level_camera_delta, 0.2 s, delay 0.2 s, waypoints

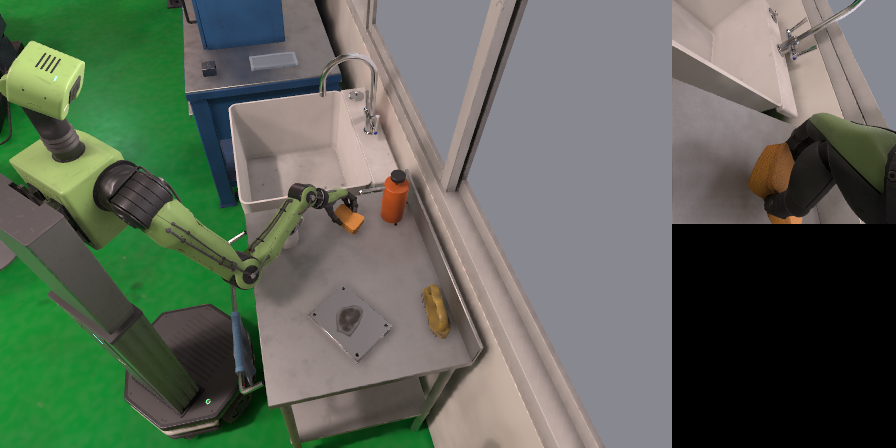R 36 1211 942, 45 87 -19, 51 -8 86, 45, tips 16 13 124, 21 73 125, 4 73 125, -12 69 122. Camera 2120, 0 80 60, 100 -1 0

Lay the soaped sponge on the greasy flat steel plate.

R500500490500500500487t499503500i500498500m500498500r499497500
